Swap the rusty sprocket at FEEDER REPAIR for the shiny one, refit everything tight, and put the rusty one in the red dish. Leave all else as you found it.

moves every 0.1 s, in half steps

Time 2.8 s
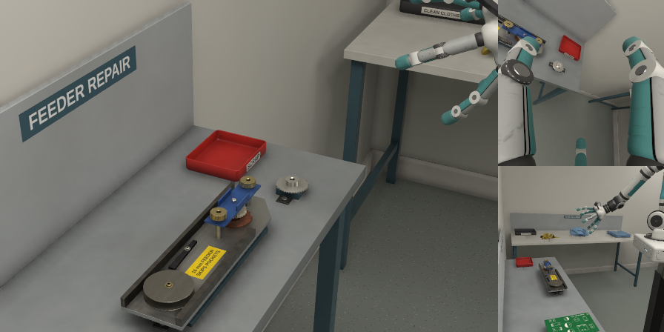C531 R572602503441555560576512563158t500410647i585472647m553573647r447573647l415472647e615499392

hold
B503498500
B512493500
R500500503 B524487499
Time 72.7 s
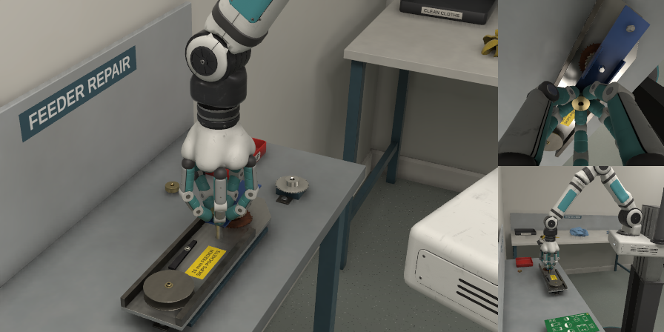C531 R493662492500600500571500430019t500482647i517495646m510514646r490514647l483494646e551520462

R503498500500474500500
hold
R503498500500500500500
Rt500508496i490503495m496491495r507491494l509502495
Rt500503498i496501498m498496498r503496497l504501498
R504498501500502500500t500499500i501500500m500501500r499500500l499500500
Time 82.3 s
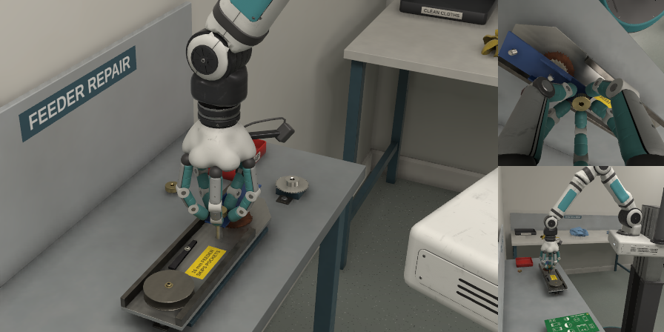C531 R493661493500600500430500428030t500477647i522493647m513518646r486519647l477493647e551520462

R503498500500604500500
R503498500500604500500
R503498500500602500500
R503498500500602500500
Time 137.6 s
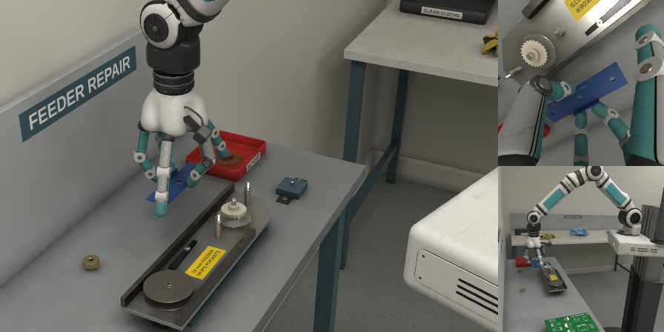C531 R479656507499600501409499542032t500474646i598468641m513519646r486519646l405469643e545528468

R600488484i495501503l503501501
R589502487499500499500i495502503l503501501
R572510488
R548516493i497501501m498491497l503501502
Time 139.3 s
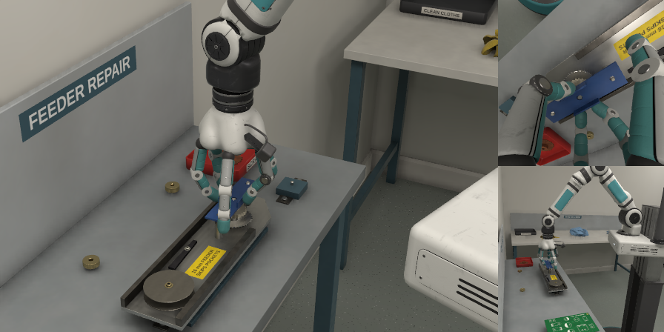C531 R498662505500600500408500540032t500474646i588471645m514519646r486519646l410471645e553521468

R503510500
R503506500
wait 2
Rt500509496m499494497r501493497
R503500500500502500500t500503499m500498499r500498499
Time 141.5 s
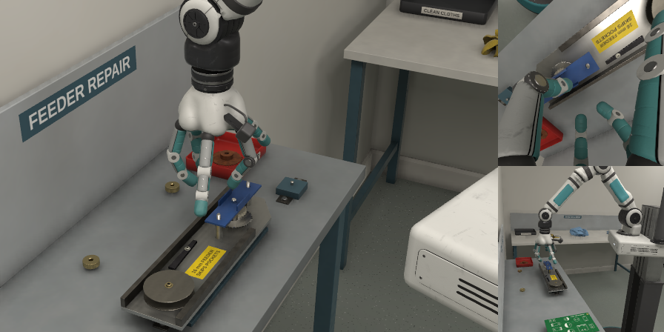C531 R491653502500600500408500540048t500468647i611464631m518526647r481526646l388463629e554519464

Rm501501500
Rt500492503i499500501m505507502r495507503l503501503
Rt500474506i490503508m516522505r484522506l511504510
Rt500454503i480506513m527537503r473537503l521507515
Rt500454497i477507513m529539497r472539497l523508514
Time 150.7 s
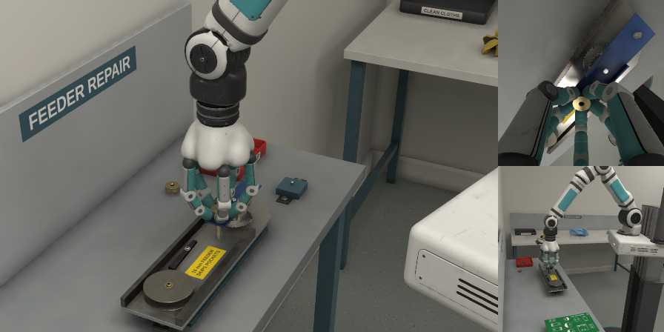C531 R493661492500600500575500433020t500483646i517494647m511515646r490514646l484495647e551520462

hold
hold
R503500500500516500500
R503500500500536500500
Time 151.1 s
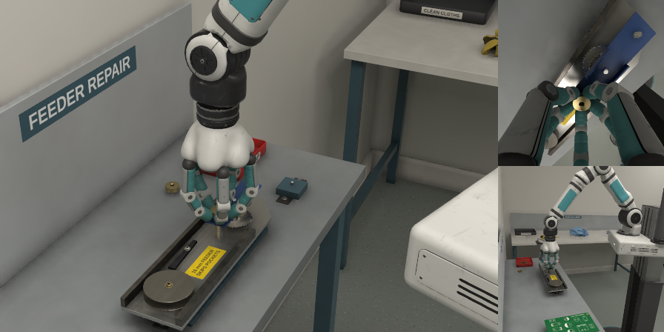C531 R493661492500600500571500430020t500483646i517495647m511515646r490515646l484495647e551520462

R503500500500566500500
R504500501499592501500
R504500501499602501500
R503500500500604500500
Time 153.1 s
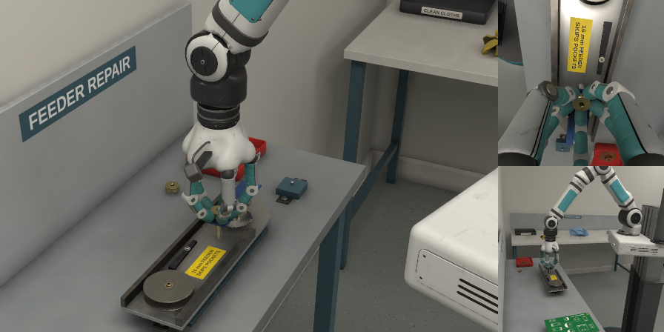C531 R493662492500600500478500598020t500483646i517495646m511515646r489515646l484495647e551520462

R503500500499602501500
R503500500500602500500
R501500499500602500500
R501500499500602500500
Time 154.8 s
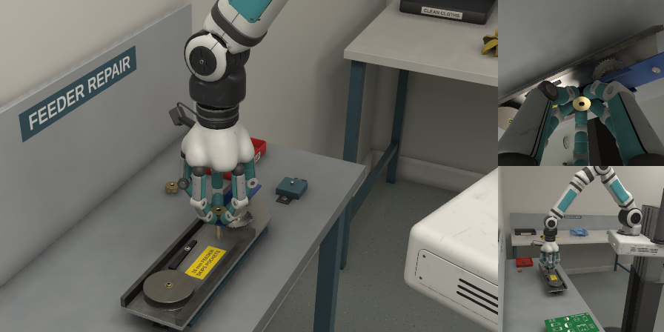C531 R493662492500600500597500478022t500482646i518494647m512516646r489515646l483494647e551520462

R504498501500488500500i500500499m500501500r499501500l499500500
R504498501500458500500t500499500i501500500m501501500
R503498500500420500500t500498500i502500500m502502500r499502500l498500500
R503498500500402500500t500497499i503499500r498503499l497499499
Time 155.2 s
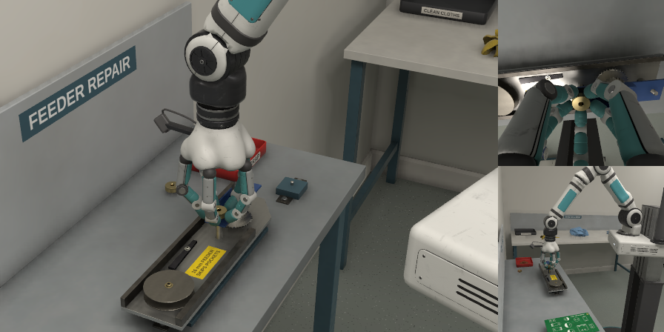C531 R493662492500600500598500519026t500480646i520494646m513518646r488517646l481494647e551520462

R503498500500398500500r499502500
R503498500499396501500t500498500l497499500
R503498500499396501500l498499500
R503498500500396500500t500499501
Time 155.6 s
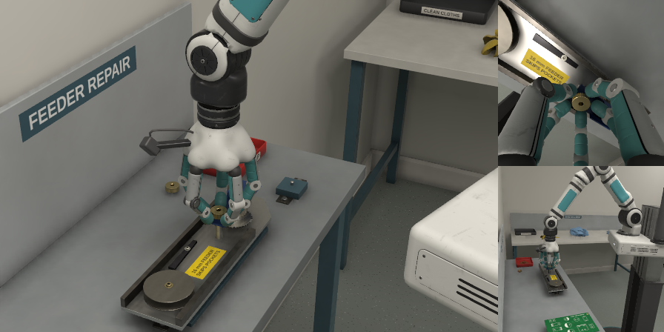C531 R493662492500600500557500582029t500477646i522493646m513519646r487518646l478493647e551520462

R503498500500396500500
R503498500500396500500
R503498500500396500500r500501500
R503498500500396500500
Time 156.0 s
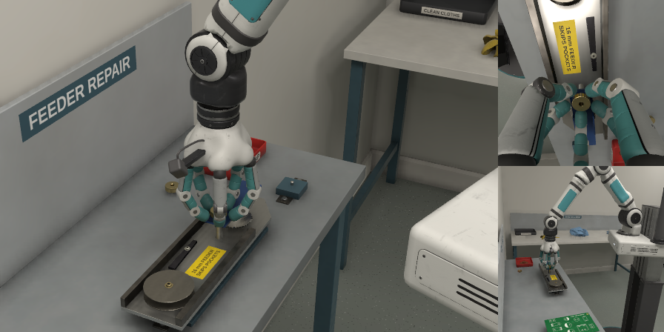C531 R493662492500600500482500598030t500477647i522493646m513519646r487519646l478493647e551520462

R503498500500398500500
R503498500500398500500
R503498500500396500500
R503498500500396500500
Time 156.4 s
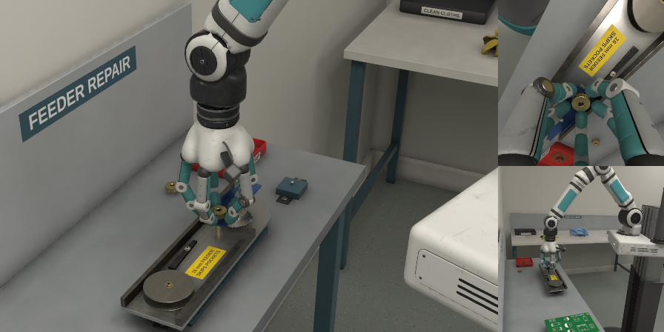C531 R493662492500600500418500557030t500477647i522493646m513519646r487519646l478493647e551520462

R503498500500396500500
R503498500500396500500
R503498500500396500500
R503498500500398500500
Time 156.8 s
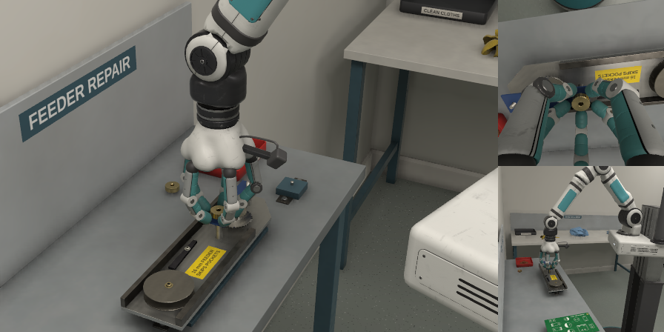C531 R493662492500600500402500482030t500477647i522493646m513519646r487519646l478493647e551520462

R503498500500398500500
R503498500500396500500
R503498500500396500500
R503498500500396500500
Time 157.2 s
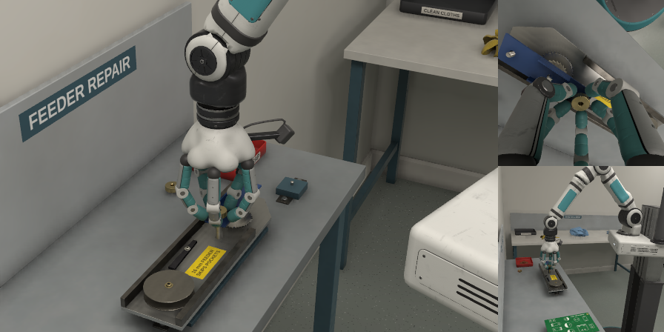C531 R493662492500600500442500418030t500477647i522493646m513519646r487519646l478493647e551520462

R503498500500396500500
R503498500500396500500
R503498500500398500500
R503498500499398501500
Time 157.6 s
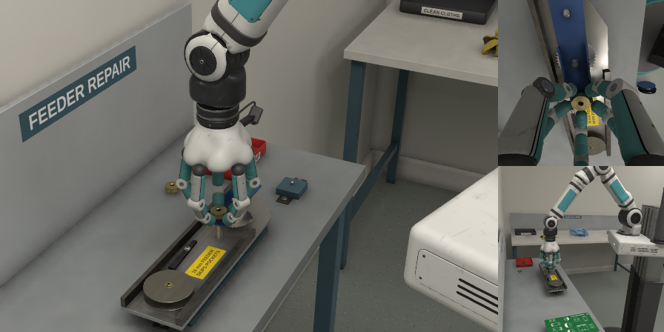C531 R493662492500600500516500401030t500477647i522493646m513519646r487519646l478493647e551520462

R503498500499396501500
R504498501501396501500
R503498500501416501500
R503498500500458500500
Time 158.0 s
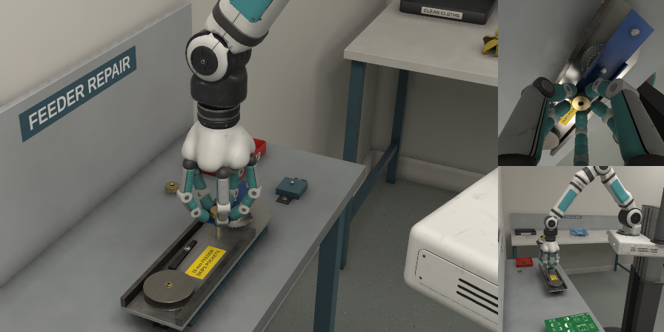C531 R493662492500600500574500432030t500477647i522493646m513519646r487519646l478493647e551520462

R503498500500488500500
hold
hold
R503498500500502500500t500503500i498500500m498498500r501497500l503501500
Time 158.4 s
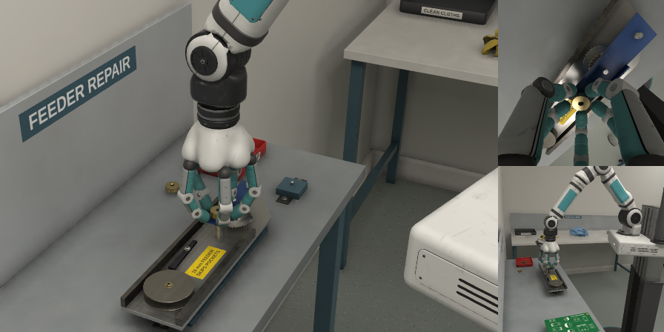C531 R493662492500600500575500434030t500477647i522493646m513519646r487519646l478493647e551520462

R503498500500506500500t500505500i496501500m497496500r502496500l505502500
R503498500500512500500t500505500
R503498500500526500500t500505500i496501500m497496500r503496500l505502500
R503498500500556500500t500500499i496501500r503496500l505502500
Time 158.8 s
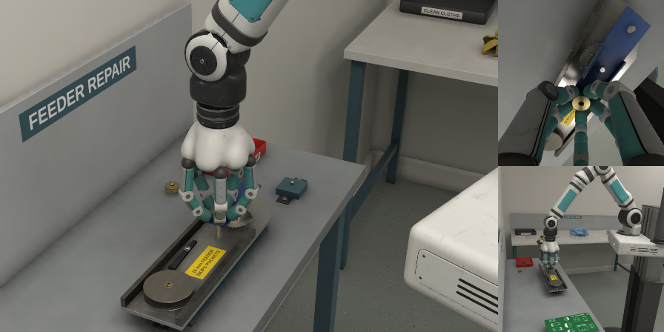C531 R493662492500600500563500423022t500481647i519494647m511515647r489516647l482495647e551520462

R503498500500586500500i501500500m500500499r502498500l501500500
R503500500500600500500t500505498i496502498m496496497r502496498l505501497
R503500500499602501500t500509497i491504495m494492495r504493495l510502494
R503498500500602500500t500511496i487505493m492490494r506490493l513503493
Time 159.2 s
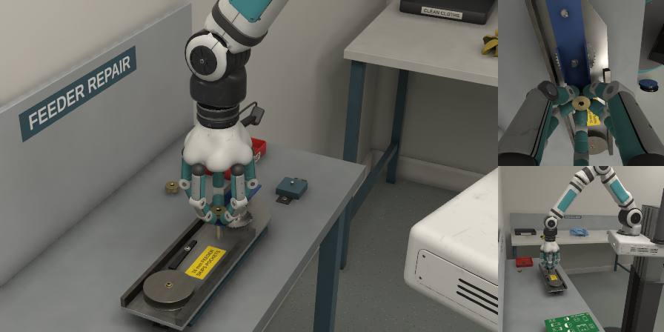C531 R493662492500600500495500400020t500482647i518494646m511514646r490515647l483495647e551520462

R503498500500604500500m492490494
R503498500500604500500r506490494
R503498500500602500500i489504494l512503493
R503498500500602500500m493490494
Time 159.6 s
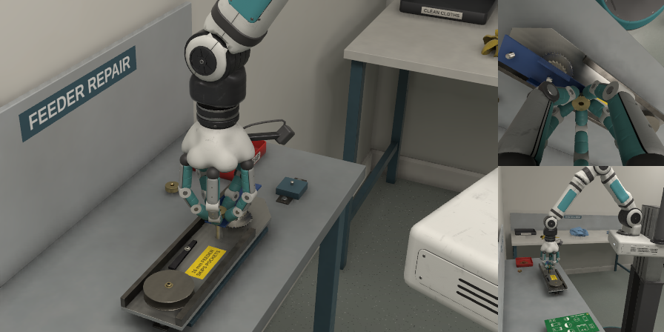C531 R493662492500600500426500432019t500482647i517494646m510514646r490515646l483495647e551520462

R503498500500604500500
R504498498500604500500
R504498498499602501500
R503498500499602501500
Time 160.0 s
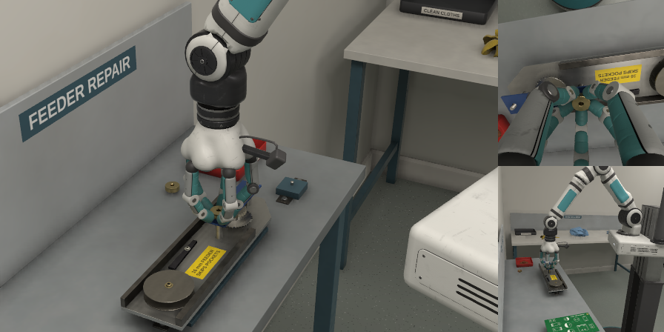C531 R493662492500600500400500504019t500482647i517494646m510514646r490515646l483495646e551520462

R503498500500602500500
R503498500500602500500r505489494
R503498500500604500500
R503498500500604500500
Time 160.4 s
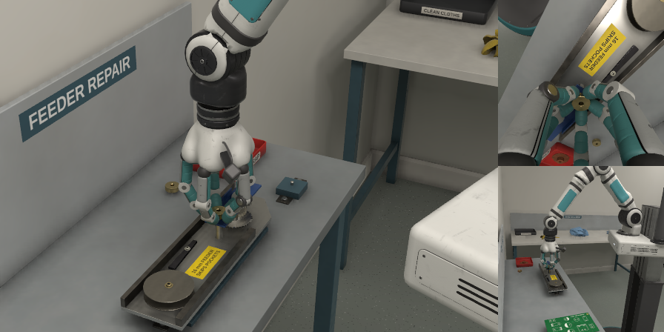C531 R493662492500600500431500573019t500482647i517494646m510514646r490515646l483495646e551520463

R503498500500602500500
R503498500501602501500
R503498500501602501500
R503498500500602500500
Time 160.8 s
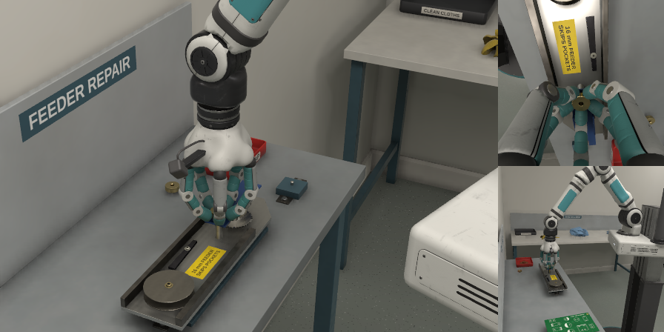C531 R493662492500600500501500600019t500482647i517494646m510514646r490515646l483495646e551520462

R503498500499604501500
R503498500500604500500
R503498500500602500500
R503498500500602500500
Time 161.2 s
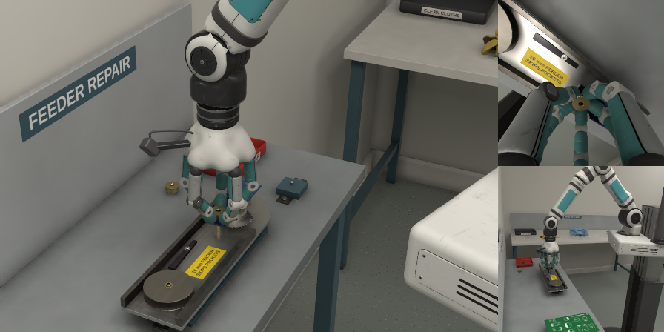C531 R493662492500600500571500571019t500482647i517494646m510514646r490514646l483495646e551520462

R503498500500604500500
R503498500500604500500
R503498500500602500500t500509495m494490494l512503494
R503498500500602500500
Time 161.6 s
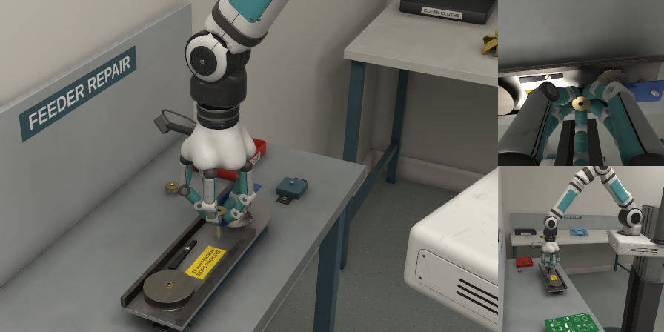C531 R493662492500600500600500501019t500482647i517494646m510514646r490514646l483495646e551520463

R503498500500576500500
R503498500501534501500
hold
R503498500500500500500
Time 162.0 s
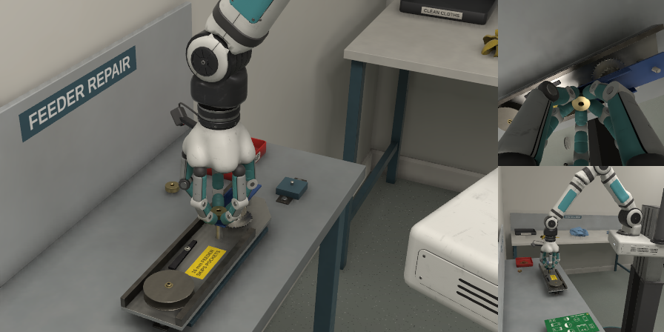C531 R493662492499600500597501476019t500482647i517494646m510514646r490514646l483495646e551520462

hold
Ri489503494m495490494r504489494l511503494
Rt500504498i495502497m497495497r502495497l505502497
R503498500500498500500t500499500i500501500m500500501r501500500l501500500
R503498500500494500500i501500500m500501500r500501500l499500500
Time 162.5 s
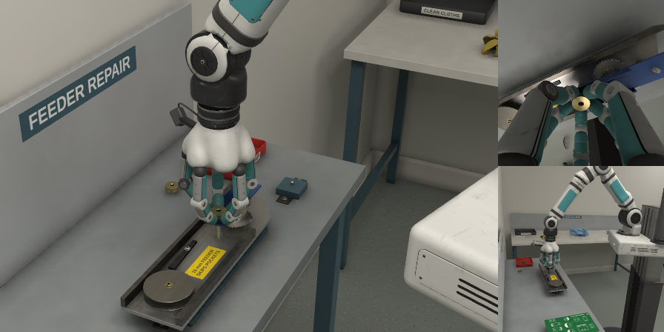C531 R493662492500600500597500477022t500481647i518494647m511515647r489515647l482495647e551520462

R503498500500492500500m501501500
R503498500500466500500t500499500i501500500r499501500l499500500
R503498500500428500500t500498500i501499500m501501500l499499500
R503498500500404500500t500496499i504498499m503503499r498503499l496499499
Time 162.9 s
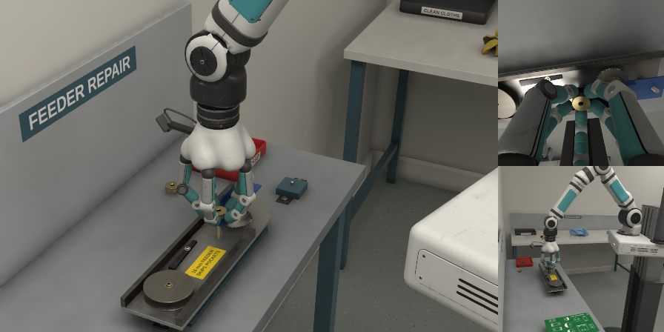C531 R493662492500600500599500515025t500479647i520494647m512517647r488516647l481494647e551520462

R503498500500398500500i503499499l497499499
R503498500500396500500t500498500i502500500m502502500r498502500
R503498500500396500500
R503498500500396500500i500500501
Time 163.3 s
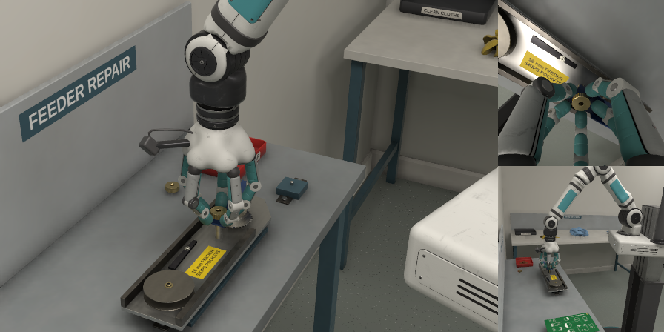C531 R493662492500600500560500580031t500477647i522493646m514519646r486519646l478493646e551520462

R503498500500396500500
R503498500499396501500
R503498500499396501500
R504498501500398500500
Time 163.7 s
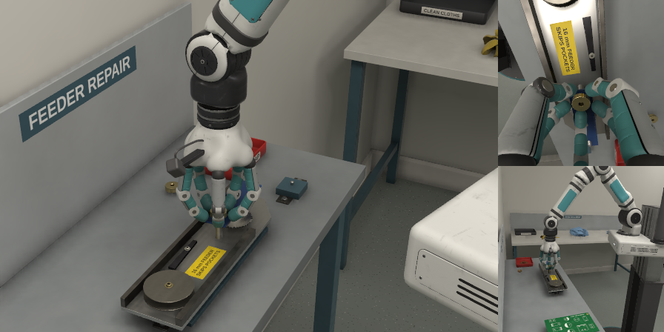C531 R493662492500600500486500599031t500477647i522493647m514519647r486519646l478493646e551520462

R503498500500398500500
R503498500500396500500
R503498500500396500500
R503498500500396500500
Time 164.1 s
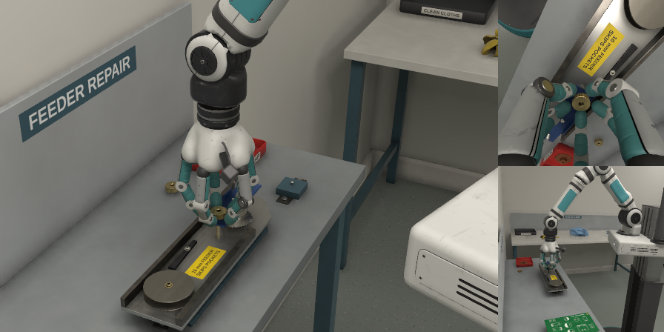C531 R493662492500600500420500560031t500477647i522493647m514519647r486519646l478493646e551520462

R503498500500396500500
R503498500500396500500
R503498500500398500500
R503498500501398501500
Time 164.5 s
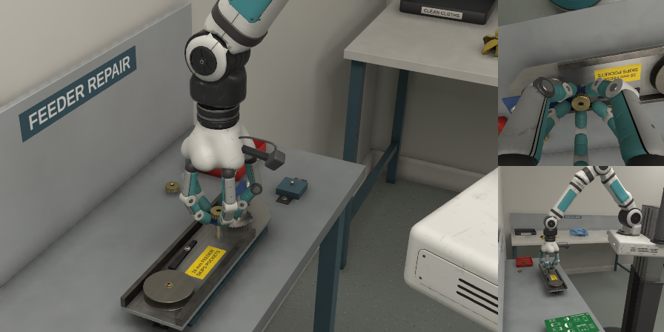C531 R493662492500600500401500487031t500477647i522493647m514519647r486519646l478493646e551520462

R503498500501396501500
R503498500500396500500
R503498500500396500500
R503498500500396500500
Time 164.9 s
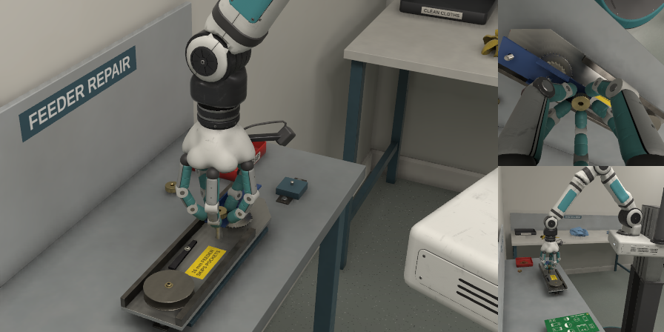C531 R493662492500600500439500421031t500477647i522493647m514519647r486519646l478493646e551520462

R503498500500398500500
R503498500500398500500
R503498500500396500500
R503498500500396500500
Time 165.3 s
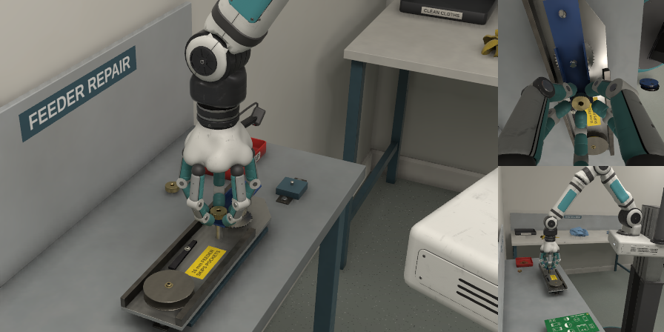C531 R493662492500600500512500401031t500477647i522493647m514519647r486519646l478493646e551520462

R503498500500396500500
R503498500500396500500
R503498500501410501500
R503498500501448501500
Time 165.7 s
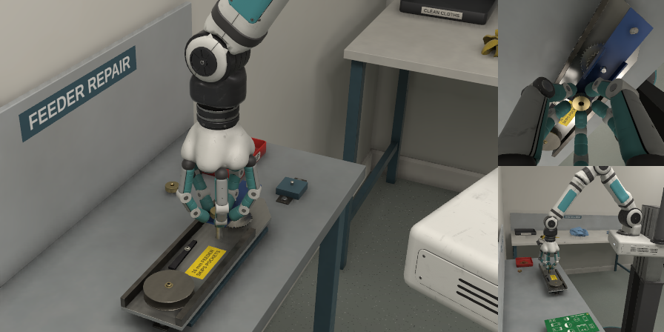C531 R493662492500600500573500432031t500477647i522493647m514519647r486519646l478493646e551520462

hold
hold
R503498500499502501500t500501500i499500500
R503498500499506501500t500504500i496501500m497497500r502497500l503501500
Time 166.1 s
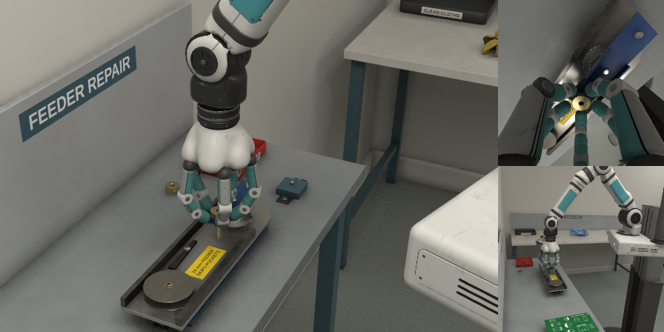C531 R493662492499600500574500433030t500477647i522493647m514519647r486519646l478493646e551520462

R504498501500514500500t500505500i495502500m497496500r503496500l504501500
R503498500500526500500t500505500i495502500m497496500
R503498500500556500500t500505500i495502500m497496500r503496500l504501501
R503498500500586500500t500500499i499500500m497496500r501498500l504501501
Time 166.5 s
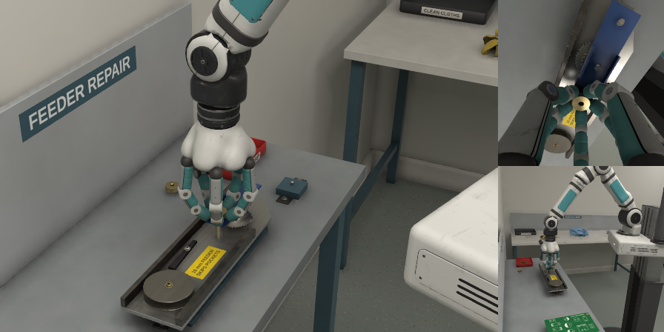C531 R493662493500600500549500413022t500482648i518494648m511515647r489516647l482494647e551520462

R503498500500600500500m500500499r500500499l505501500
R503500500500602500500t500505498i494502497m497496497r503495497l504501497
R503500500500602500500t500509496i489504494m494492494r506492495l508502494
R503498500499602501500t500511496i485506492m491489493r508489494l512503493
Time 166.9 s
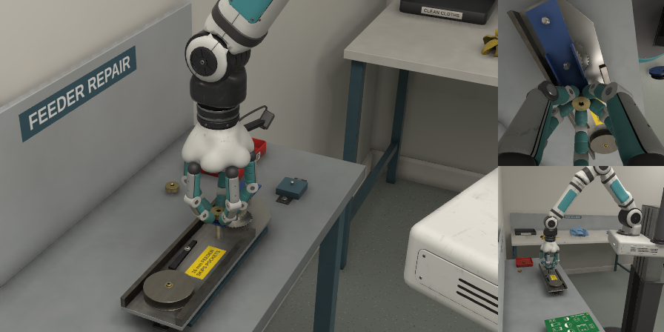C531 R493662493500600500475500403020t500482647i517494647m512514646r490515646l483495646e551520462

R503498500499602501500t500510495
R503498500500604500500i487505493
R503498500500604500500
R503498500500602500500m491491493r507489493l512501493
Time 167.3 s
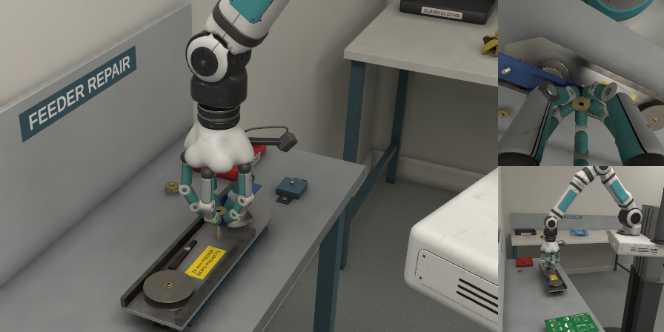C531 R493662492500600500414500449020t500483647i516494647m511514646r490515647l483496646e551520462

R503498500500602500500
R503498500499602501500
R503498500499602501500
R503498500500604500500
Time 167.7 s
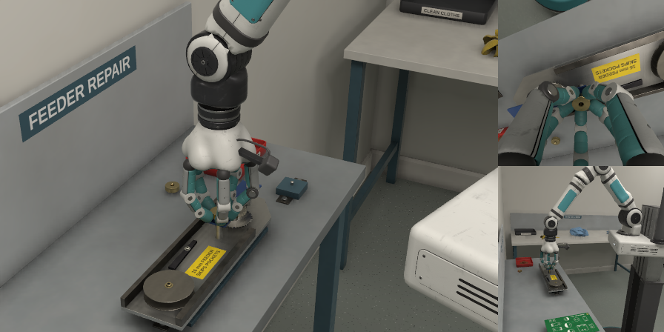C531 R493662492500600500403500523020t500483647i516494647m511514646r489514646l483495646e551520462

R503498500500604500500
R503498500500602500500
R503496500500602500500
R503498500499602501500
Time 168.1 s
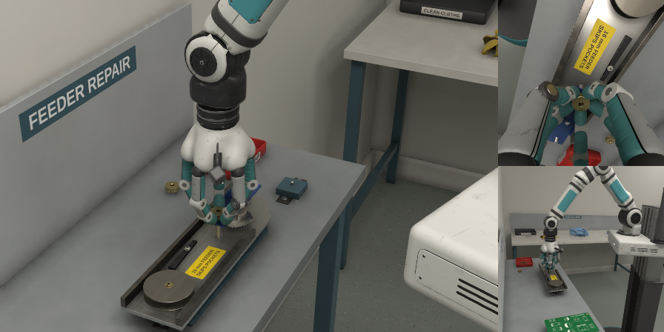C531 R493662492500600500446500584020t500483647i516494647m511514646r489515646l483495646e551520462

R503498500499604501500
R503496500500604500500i488505493m491491494r509490493
R503498500500602500500
R503498500500602500500
